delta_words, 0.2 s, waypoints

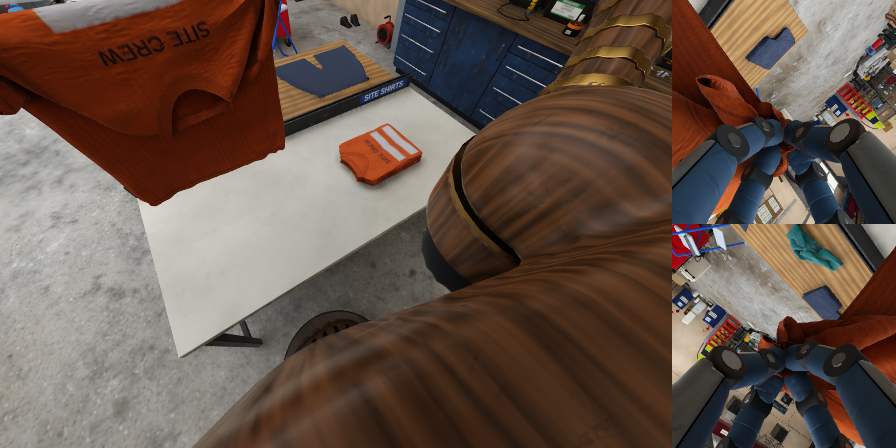R -105 140 639, -46 57 68, -83 0 -56, 4, tips 0 -10 179, 12 0 179, -1 14 179, -15 2 179. L -543 140 345, -46 57 68, -83 -1 -56, 6, tips 0 13 180, 12 0 182, 1 -13 181, -14 1 181. Base. Head -34 60. Camera 838, 0 87 49, 100 0 0

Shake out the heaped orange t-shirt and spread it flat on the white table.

R right 0 tipaway 0 close 4t500531477i458499464m501458466r543497465 L right 0 tipaway 0 close 6t500467476i453500459m499548460r548500460
